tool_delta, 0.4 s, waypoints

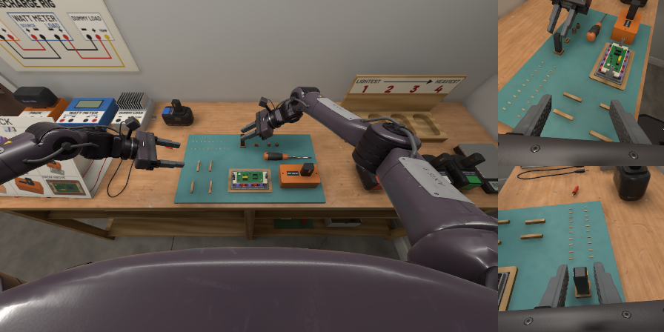R -20 564 503, -82 57 0, 0 0 100, 32. L -233 488 346, 74 61 27, 35 0 -94, 73. Base. Head 0 58. Camera 1529, 0 85 53, 100 0 0

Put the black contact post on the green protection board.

R484499519500500499500 L500500500 B500500500 E499500
